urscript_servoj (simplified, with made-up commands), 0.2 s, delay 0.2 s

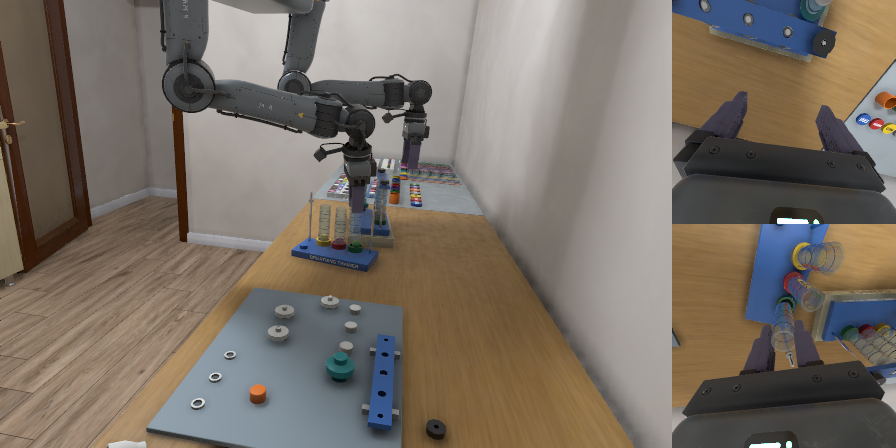R joints -12 -2 -40 93 4 -79 2, 265 54 153, -1 18 -98, -53 83 16, 29. L joints -14 -6 25 112 3 -97 -4, 310 386 222, 0 0 -100, -42 91 0, 94. Torso joints 711. Base. Camera 611 -888 428, -37 88 -31, 91 41 6
right: servoj([-0.2073, -0.0322, -0.7059, 1.6312, 0.0753, -1.3825, 0.0433])
right: rq_move(177)
left: servoj([-0.2448, -0.1053, 0.4375, 1.9572, 0.0562, -1.6912, -0.0679])
left: rq_move(0)
set_torso([0.711])
set_base([0.000, 0.000, 0.0000])

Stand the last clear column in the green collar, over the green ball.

right: servoj([-0.1971, -0.0507, -0.7093, 1.5801, 0.0731, -1.3446, 0.0446])
right: rq_move(190)
left: servoj([-0.2441, -0.1060, 0.4387, 1.9570, 0.0561, -1.6918, -0.0691])
set_base([0.000, 0.000, -0.0002])
